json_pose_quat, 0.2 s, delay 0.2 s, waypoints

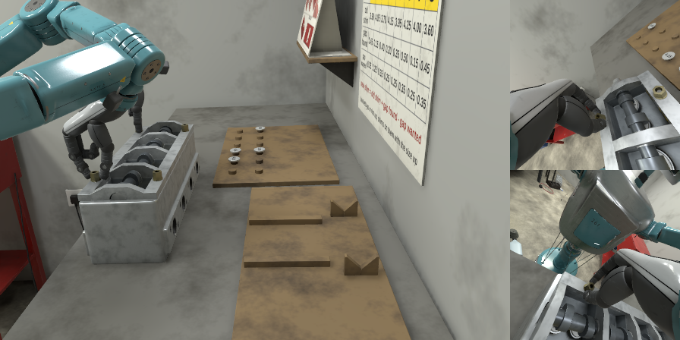R 495 -65 149, 0 0 -100, -93 37 0, 7, tips 15 30 124, 16 60 126, 6 43 74. L 536 219 149, 0 0 -100, 14 -99 0, 3, tips 15 -33 124, 16 -58 125, 6 -44 73. Base. Camera 702 -809 430, 9 92 -38, 99 -12 -4
{"right": {"position": [0.495, -0.065, 0.149], "rotation": [0.001, -0.562, 0.827, 0.001], "gripper": 0.007, "thumb": [0.015, 0.030, 0.124], "index": [0.016, 0.060, 0.126], "middle": [0.006, 0.043, 0.074]}, "left": {"position": [0.536, 0.219, 0.149], "rotation": [0.002, 0.998, 0.070, -0.002], "gripper": 0.003, "thumb": [0.015, -0.033, 0.124], "index": [0.016, -0.058, 0.125], "middle": [0.006, -0.044, 0.073]}, "base": [0.000, 0.000, 0.000]}

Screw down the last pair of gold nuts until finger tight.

{"right": {"position": [0.495, -0.067, 0.148], "rotation": [-0.002, -0.139, 0.990, 0.000], "gripper": 0.000, "thumb": [0.016, 0.046, 0.119], "index": [0.018, 0.046, 0.120], "middle": [0.006, 0.043, 0.071]}, "left": {"position": [0.535, 0.218, 0.148], "rotation": [0.000, 0.927, -0.376, -0.003], "gripper": 0.000, "thumb": [0.016, -0.047, 0.119], "index": [0.018, -0.045, 0.120], "middle": [0.006, -0.044, 0.070]}}
